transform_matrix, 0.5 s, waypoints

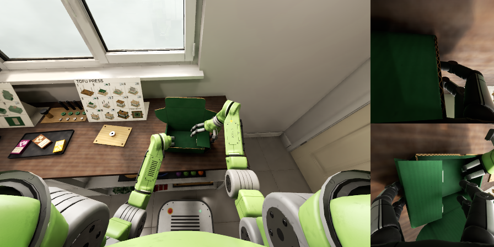R 494 -97 98, -3 45 -89, 8 89 45, 116, tips 19 -69 147, 18 63 147, -18 63 147, -18 -65 147. L 509 127 14, 50 3 -87, -2 100 3, 10, tips 19 11 127, 18 -15 127, -18 -17 128, -18 4 131. Base. Head 0 54. Camera 105 0 765, 59 0 -81, 0 -100 0
right matrix: -0.996 0.085 -0.034 0.494 0.060 0.889 0.455 -0.097 0.068 0.451 -0.890 0.098; gripper: 0.116; thumb: 0.019 -0.069 0.147; index: 0.018 0.063 0.147; middle: -0.018 0.063 0.147; ring: -0.018 -0.065 0.147
left matrix: -0.867 -0.016 0.497 0.509 0.002 0.999 0.034 0.127 -0.498 0.030 -0.867 0.014; gripper: 0.010; thumb: 0.019 0.011 0.127; index: 0.018 -0.015 0.127; middle: -0.018 -0.017 0.128; ring: -0.018 0.004 0.131
base: 0.000 0.000 0.000
head: -0.001 0.943

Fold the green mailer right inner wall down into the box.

right matrix: -0.996 0.085 -0.034 0.494 0.060 0.889 0.455 -0.097 0.069 0.451 -0.890 0.099; gripper: 0.097; index: 0.018 0.041 0.143; middle: -0.018 0.041 0.142; ring: -0.018 -0.069 0.147
left matrix: -0.863 -0.012 0.506 0.508 0.007 0.999 0.036 0.127 -0.506 0.035 -0.862 0.012; gripper: 0.006; thumb: 0.019 0.010 0.127; index: 0.018 -0.012 0.125; middle: -0.018 -0.011 0.126; ring: -0.018 -0.007 0.123
base: 0.000 0.000 0.001
